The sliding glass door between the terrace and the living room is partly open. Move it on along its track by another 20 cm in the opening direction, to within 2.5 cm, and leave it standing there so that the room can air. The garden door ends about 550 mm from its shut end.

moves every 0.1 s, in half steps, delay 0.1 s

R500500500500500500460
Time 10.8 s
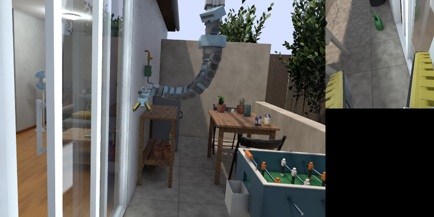C508 R463584762502554416400503500092e518553830

R497502502507498503460
R493504504516498506460
R488506508525496512460
R485512513536496517460
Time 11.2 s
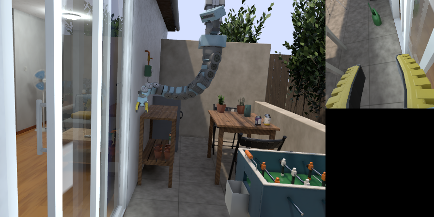C508 R462585763500563423400498498035e516549829

R481510515541496518465
R482508517544494518500
R481508518544494518500
R482508517544494518500
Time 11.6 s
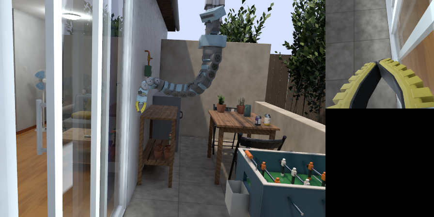C508 R458587767492584447401485491000e515540824

R484508516542496520500
R484508516542496520500
R485510517544496518500
R482508517544496518500
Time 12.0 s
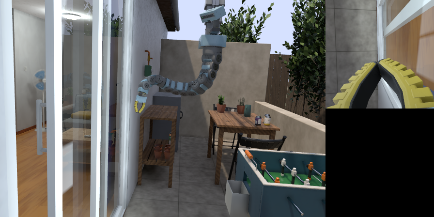C508 R454589770480595476405475481000e516535815

R482510517544496518500
R481510515542496520500
R481508515543496521500
R481508518543498521500
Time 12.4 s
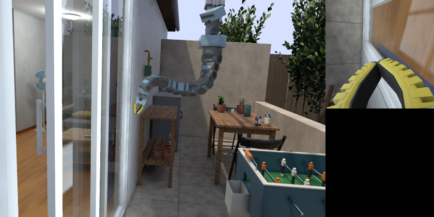C508 R450591774466594507410469469000e517536804

R484508518541496521500
R485508520543496521500
R491504518538496517500
R495498511528496513500
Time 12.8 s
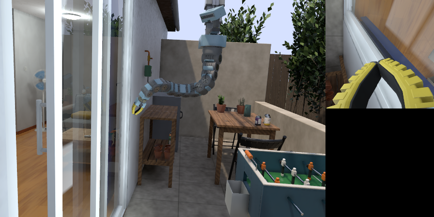C508 R447592778452581532416468456000e521541795

R496498508517498510500
R499502503508500504500
Re504552488
hold
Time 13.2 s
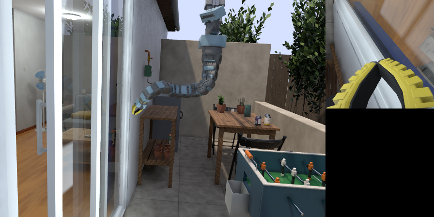C508 R446593779448576539418469452000e522547792

hold
hold
hold
hold
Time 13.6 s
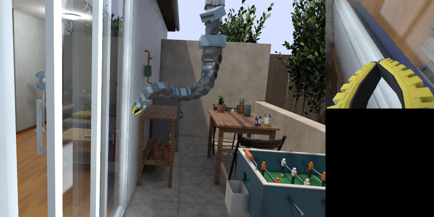C508 R446592779448576538418468453000e522549791

hold
B502500500
B507500500
B511500500
B515500500
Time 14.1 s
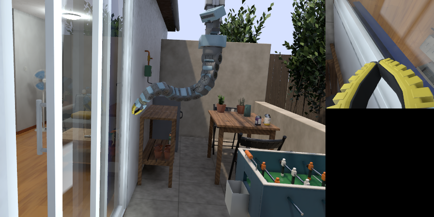C508 R446592777448576538418468453000e522549789

B519500500
B524499501
B528499501
B531500500
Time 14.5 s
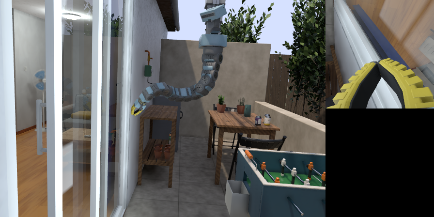C508 R445592768448576538418468453000e521549778

R502500499 B535500500
B539500500
B543499501
B546499501
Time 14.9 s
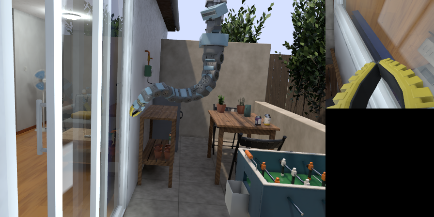C508 R444592751448577538418468453000e520549761

B549500500
B552499500
B555499501
B557499501
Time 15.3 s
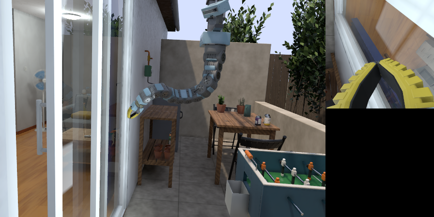C508 R442592728448576538418468453000e518549738

B560499501
B563499500
B565499500
B567499501
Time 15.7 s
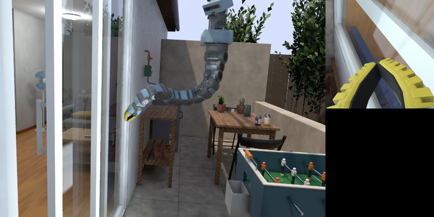C508 R441592701448577538418468452000e516549710

B569499501
B570499501
B571498501
B572498501
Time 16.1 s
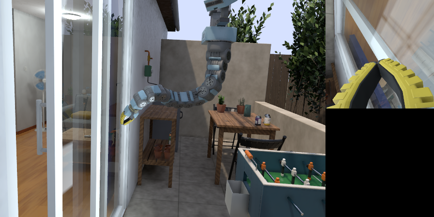C508 R439592669448577538418468452000e514549678

B573499501
B573499501
B573498500
B573498500
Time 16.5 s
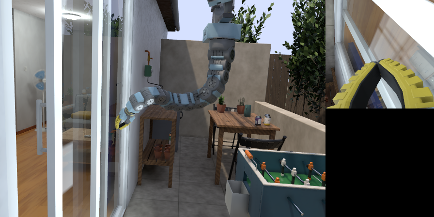C508 R436592636448577538418468452000e512549645

B573499501
B573499501
B572498501
B570498501
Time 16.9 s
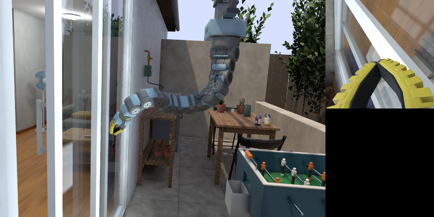C508 R434592603448577538418468452000e510549612

B569498501
B568498501
B566499500
B564499500
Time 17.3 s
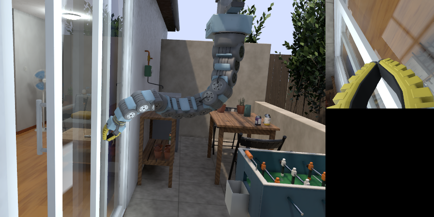C508 R432592572448577537419468452000e508549582

B562498501
B560498501
B557498501
B554498501
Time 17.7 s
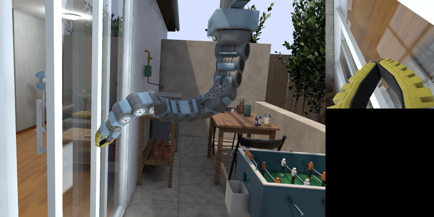C508 R430592544448577537419468452000e506549555

B551499500
B548499500
B544498501
B541499501
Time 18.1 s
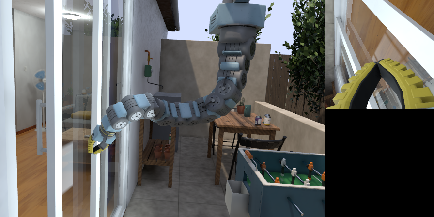C508 R428592521448577537419468451000e504549533

B538499500
B534499500
B530499500
B526499500
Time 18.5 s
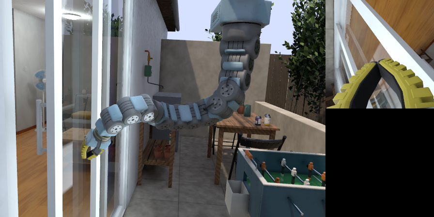C508 R427592505448576537419468451000e503549517

B522500500
B518499501
B514499501
B510500500
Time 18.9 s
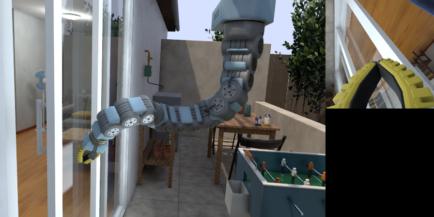C508 R426592495447576537419468451000e502549509

B506500500
hold
hold
hold
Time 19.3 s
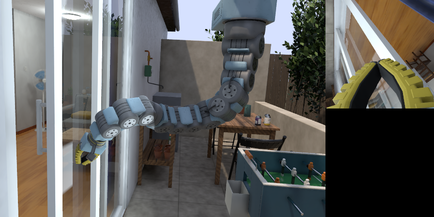C508 R427592493447577537419468451000e502549507

hold
R475500505
R445500511501500502500
R424496513501500504500
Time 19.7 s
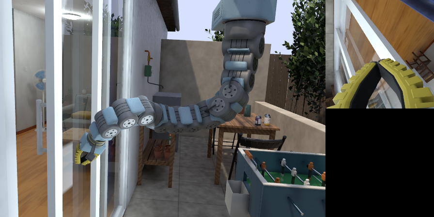C508 R422592494448576537419468451000e500548504

R419498516501502504500
R416496518503502505500e463502445
R419496519503500505500e457506454
R418492525502498506500e450488466
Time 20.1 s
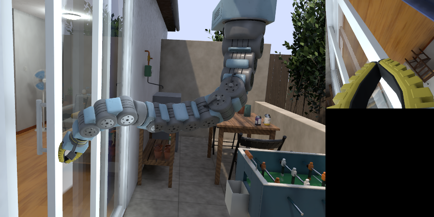C508 R405592498447575540418467452000e491547492

R425498532503500505500e452476475
R433498541e453472491
R452494543501498504500
R472494544501498504500
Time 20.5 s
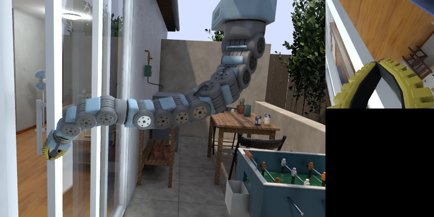C508 R389592505445573541419466452000e481540489

R490500538
R494498526
R498498518
R500500514
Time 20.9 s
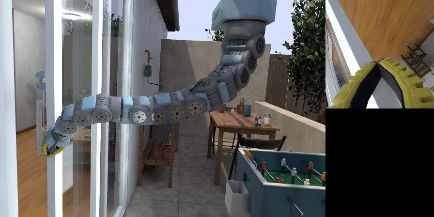C508 R387592513444572541420466451000e480540493

R500500514
R502500513
R502502513
R502502513
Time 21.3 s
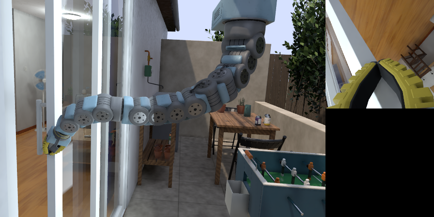C508 R387591516444572541420465451000e480541496

R502502518
R501502523
R501502530
R503502539
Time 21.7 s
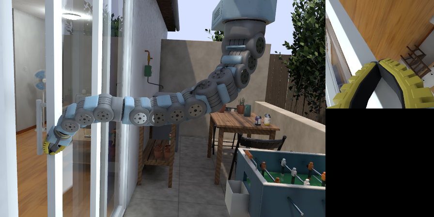C508 R387591516444573540420465451000e480542497

R505502550
R506502562
R506502573
R506502580
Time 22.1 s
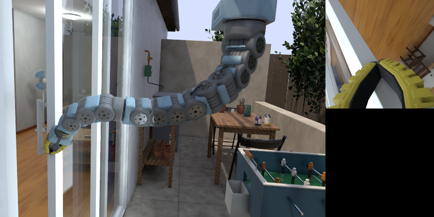C508 R387591518443573538421464451000e481543501

R506502583
R506502583
R506502580
R505502579
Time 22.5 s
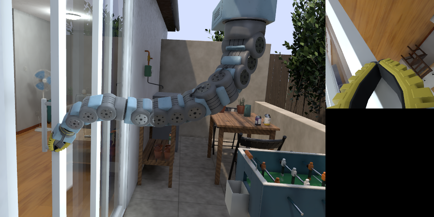C508 R388591529444573539420465451000e482544509

R506502576
R506502576
R507502578
R506502580
